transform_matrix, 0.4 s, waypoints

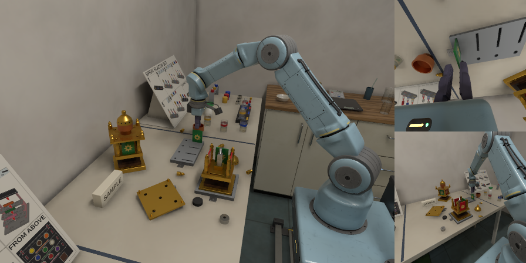R 592 -245 99, 0 0 -100, 0 100 0, 14. Base. Camera 347 725 590, 22 -86 -46, -96 -26 3
matrix: -1.000 0.004 -0.003 0.592 0.004 1.000 -0.001 -0.245 0.003 -0.002 -1.000 0.099; gripper: 0.014
base: 0.000 0.000 0.000

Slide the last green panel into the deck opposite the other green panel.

matrix: -1.000 0.009 -0.003 0.592 0.009 1.000 -0.002 -0.246 0.003 -0.002 -1.000 0.077
